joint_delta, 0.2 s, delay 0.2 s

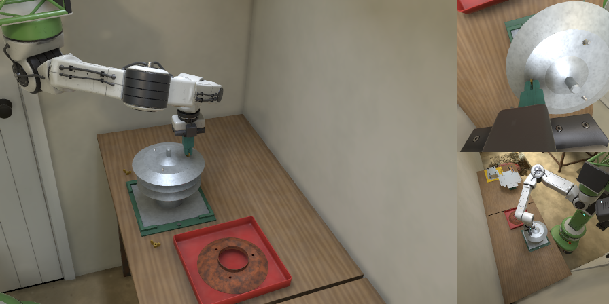R joints 77 102 -114 111 -87 64 -38, 686 -171 199, 0 0 -100, -94 35 0, 2. Torso joints 560. Base. Camera 5 -1141 1044, 54 61 -58, 78 -63 6

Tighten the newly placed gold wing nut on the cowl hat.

R498503496499502497636498 B500500500
